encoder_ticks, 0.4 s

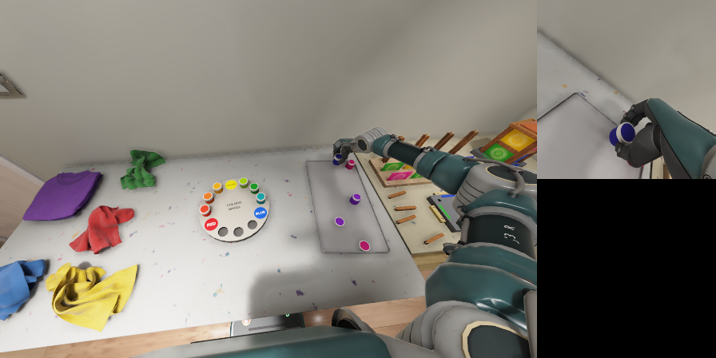R joints 73 57 -94 68 73 -33 22, 659 -388 65, 1 -1 -100, 100 -1 1, 27, tips 16 27 124, 24 70 125, 6 68 124, -10 40 63, -21 39 57. Torso joints 740. Base. Camera 129 -14 654, 60 -6 -79, -11 -99 0
2875,2694,973,2820,2884,1674,2299,27,16,27,124,24,70,125,6,68,124,-10,40,63,-21,39,57,740,0,0,2048

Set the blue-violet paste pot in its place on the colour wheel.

2952,2761,960,3030,2776,1573,2452,12,18,51,116,22,56,121,6,56,120,-10,40,58,-21,39,53,739,0,0,2048
